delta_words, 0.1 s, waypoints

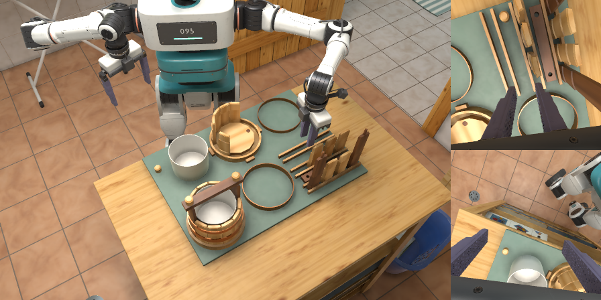R -339 1002 973, 0 100 0, 71 0 70, 128. L 250 1114 846, -1 100 0, 39 0 -92, 33. Base. Camera 1282, -2 81 58, 100 2 0

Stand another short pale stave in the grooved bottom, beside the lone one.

R right 0 tipaway 0 L right 37 down 5 near 6 ccw 7 B500500500
